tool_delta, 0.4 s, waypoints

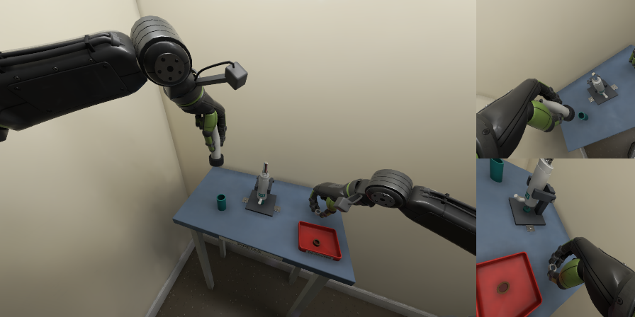R 268 443 336, 0 100 0, -39 0 92, 11, tips 15 33 124, 24 59 125, 6 58 125, -10 40 60, -21 40 54. L -59 200 357, 0 100 0, -29 0 -96, 16, tips 14 -30 124, 24 -61 126, 7 -62 125, -10 -43 56, -22 -42 50. Base. Camera 485, 0 57 82, 100 0 0

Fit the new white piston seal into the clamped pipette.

R501500497500500500489t501511497i499494498m500495498r500502497l500501498 L500500500500500500485t505474490i497517494m499512495r500500500l500500500 B500500500
